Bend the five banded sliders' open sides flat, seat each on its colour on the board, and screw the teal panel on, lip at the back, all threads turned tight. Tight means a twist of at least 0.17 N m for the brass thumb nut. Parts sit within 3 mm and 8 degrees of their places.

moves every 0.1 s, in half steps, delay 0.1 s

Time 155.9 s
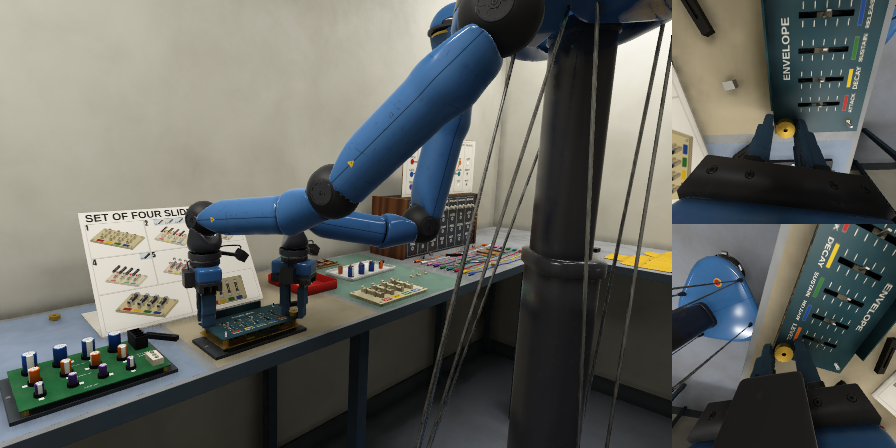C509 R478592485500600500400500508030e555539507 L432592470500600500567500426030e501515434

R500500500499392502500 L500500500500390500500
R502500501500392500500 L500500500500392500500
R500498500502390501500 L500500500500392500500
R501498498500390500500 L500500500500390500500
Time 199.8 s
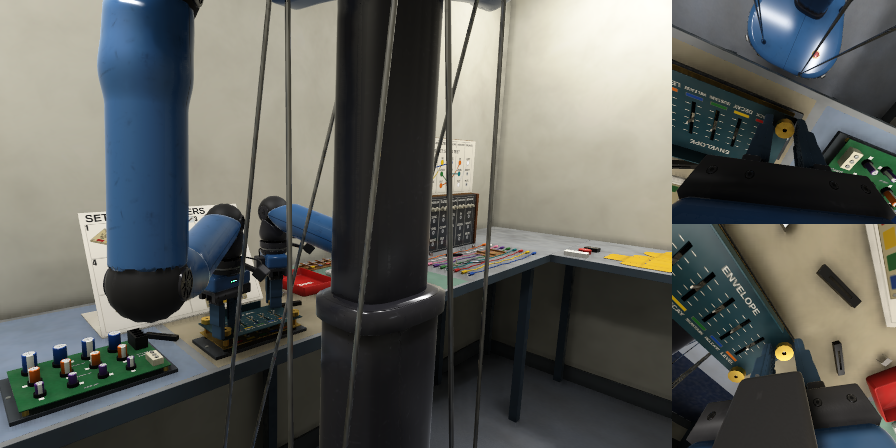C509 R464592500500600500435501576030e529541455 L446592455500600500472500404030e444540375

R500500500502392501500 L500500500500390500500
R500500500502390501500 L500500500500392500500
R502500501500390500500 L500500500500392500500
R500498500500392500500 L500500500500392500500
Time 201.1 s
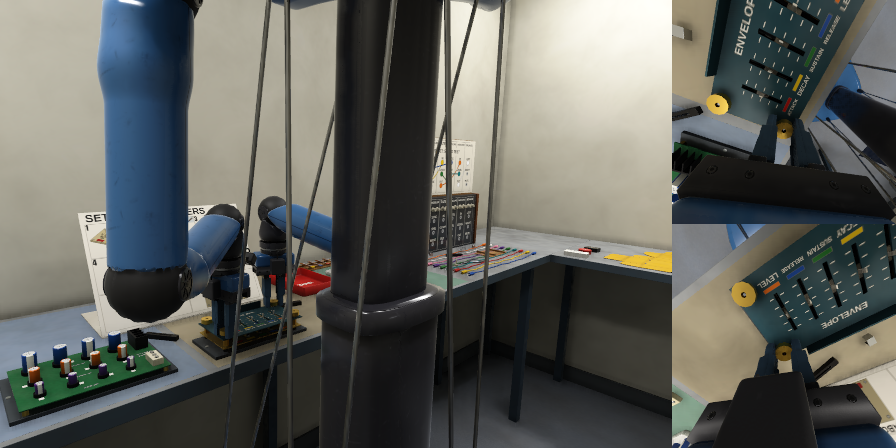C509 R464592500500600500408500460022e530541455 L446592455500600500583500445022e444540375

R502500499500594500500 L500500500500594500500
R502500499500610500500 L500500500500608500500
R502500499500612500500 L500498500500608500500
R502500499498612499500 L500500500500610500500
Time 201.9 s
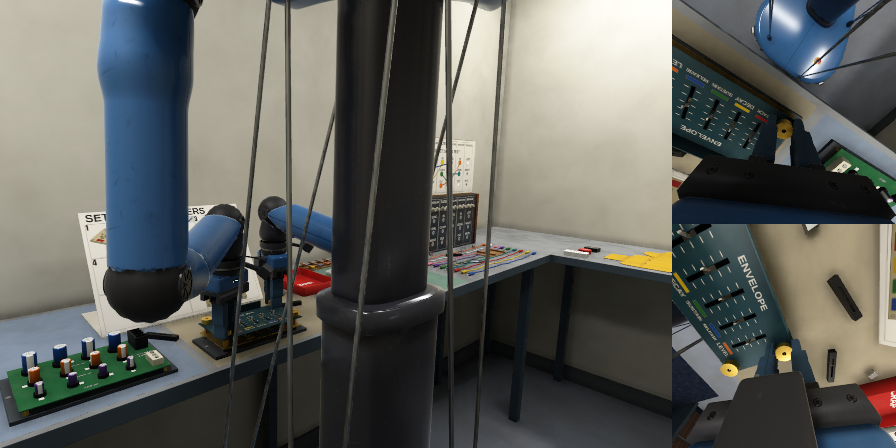C509 R464592500500600500464500593022e530541454 L446592455500600500442499419022e444540375

R502500501500610500500 L501500502502610501500
R502500501500610500500 L501498502500608500500
R502500501500610500500 L501498502501608498500
R502500501500610500500 L501498502501610498500
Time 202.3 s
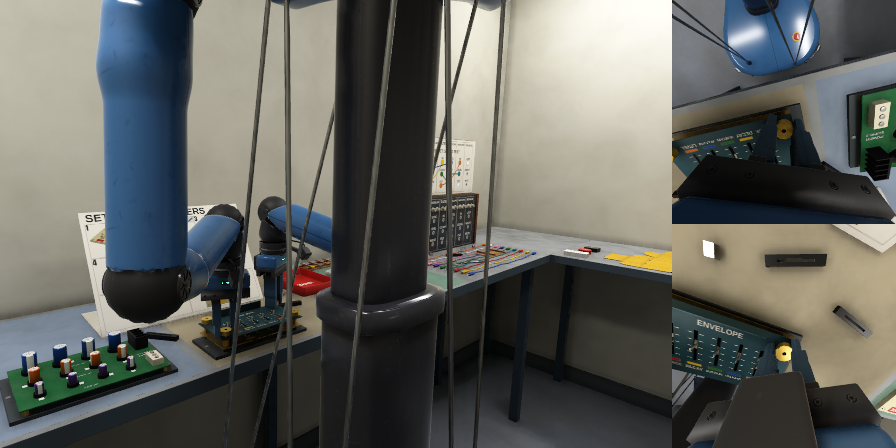C509 R464592500500600500555500584022e530541454 L446592454500600500400500500022e444540375

R502500501500610500500 L501500502502610501500
R502500501500610500500 L501498502502608501500
R502500501500610500500 L503498503500608500500
R502500501500608500500 L503498503500610500500
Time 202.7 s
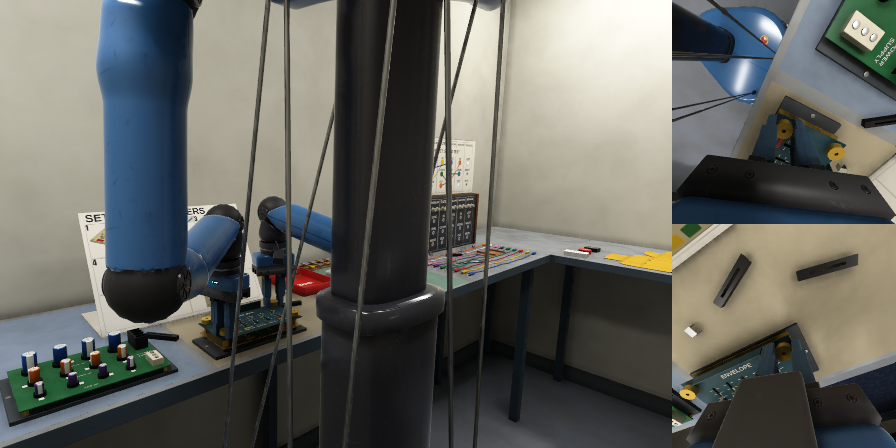C509 R464592500500600500599500515022e530541455 L446592455500600500433500574022e444540375

R502500501500608500500 L503498503501610498500
R502500501500608500500 L503498503501610498500
R502500501500610500500 L503498503501610498500
R502500501500610500500 L504498501501608498500
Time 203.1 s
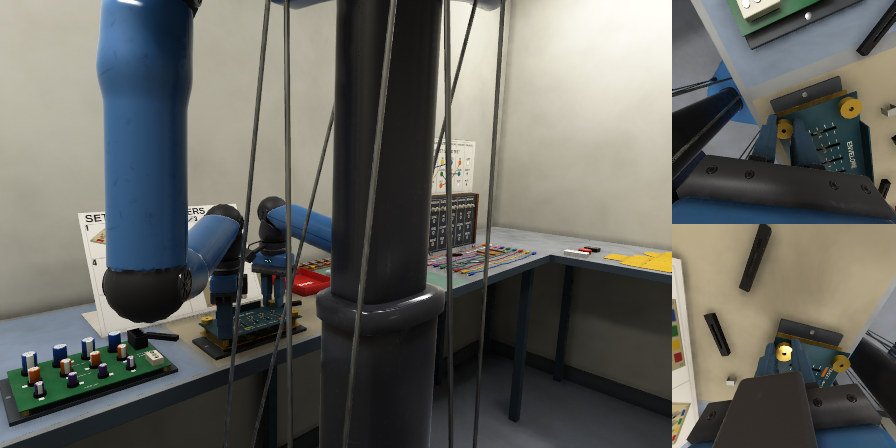C509 R464592500500600500584500445022e529541455 L446592455500600500500500600022e444540375

R502500501500610500500 L504498501502608499500
R504500501500608500500 L504498501502610501500
R504500501500608500500 L504498501500610500500
R504500501500610500500 L504500501501610498500
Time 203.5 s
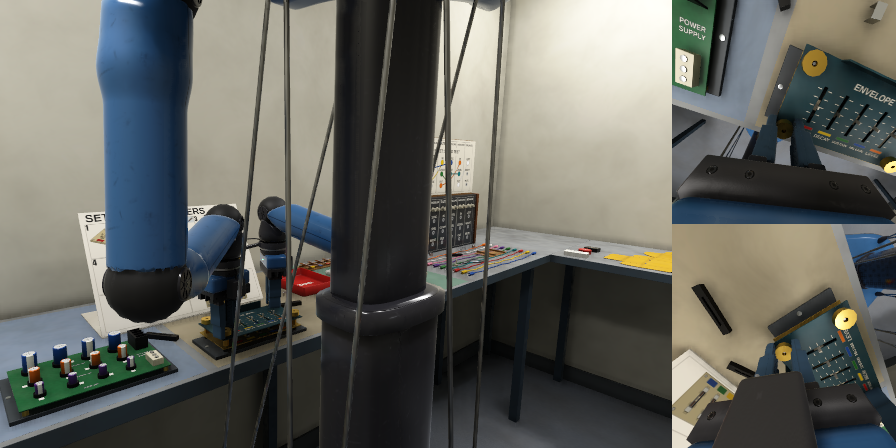C509 R464592500500600500515500401022e529541455 L446592455500600500575500566022e444540375

R504500501500602500510 L504500501501602498510
R504500501500566500508 L502500501500566500508
R504500501500522500500 L502498501500520500500
R500498500500462500500 L502498501501462498500
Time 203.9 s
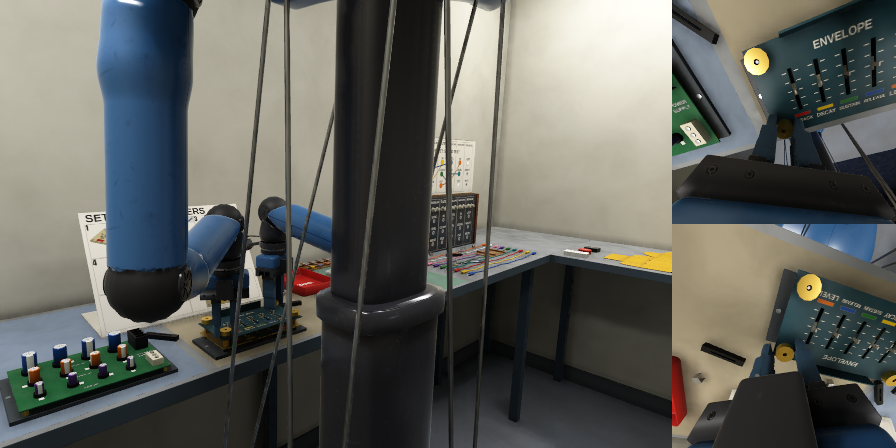C509 R465592500500600500465500406030e530540454 L446592455500600500597500523029e444540376

R500498500500414500500 L502500501500414500500
R500500500502394501500 L501500498500394500500
R498500499500392500500 L499500498500392500500
R499500498500390500500 L498500499500390500500
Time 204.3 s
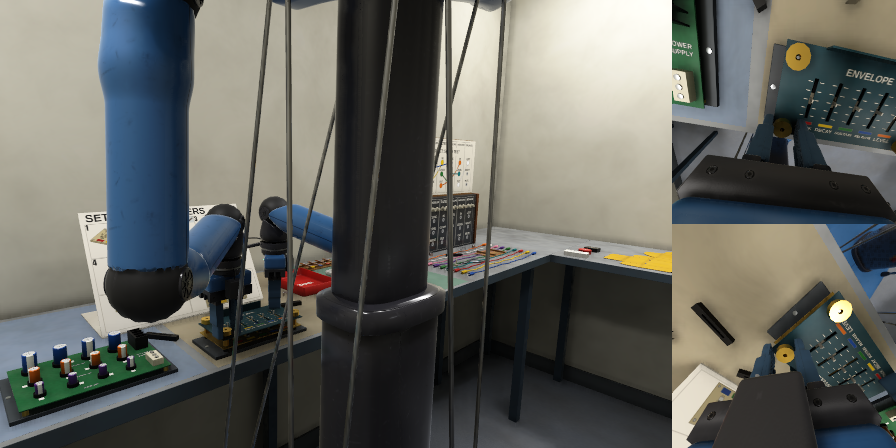C509 R464592500500600500547500412030e530541455 L446592455500600500548500588030e444540375

R500500500500390500500 L500500500500390500500
R502500501500390500500 L502500501500392500500
R500498500500392500500 L502500501498392499500
R500498500500392500500 L500500500498390499500
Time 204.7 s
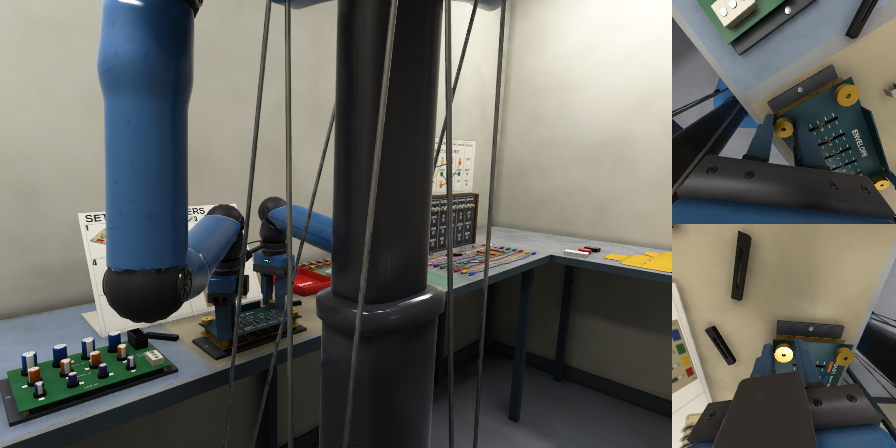C509 R464592500500600500594500466030e530540454 L447592455500600500477500597030e444540375

R500500500500390500500 L500498500500390500500
R500500500500390500500 L500500500500392500500
R500500500500392500500 L500500500500392500500
R500500500500392500500 L500500500500390500500
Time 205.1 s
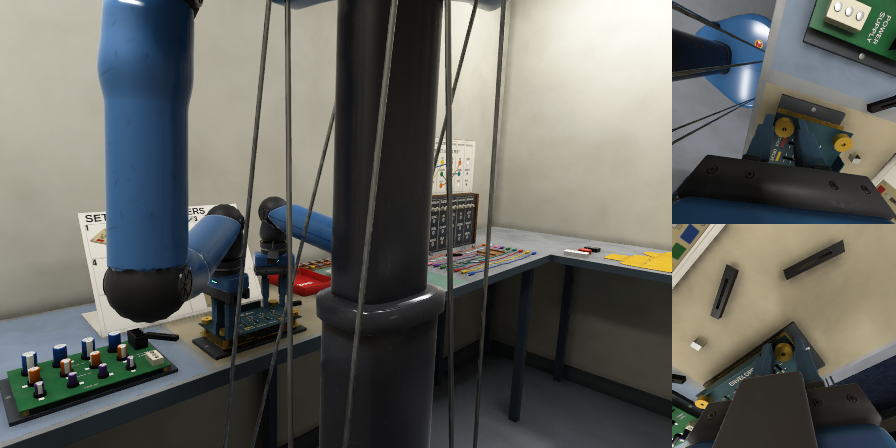C509 R464592500500600500588500548030e530541454 L447592455500600500412500547030e444540375

R500500500500392500500 L500498500500390500500
R500500500500390500500 L500500500500392500500
R500498500500390500500 L500500500500392500500
R500498500500390500500 L500500500500390500500
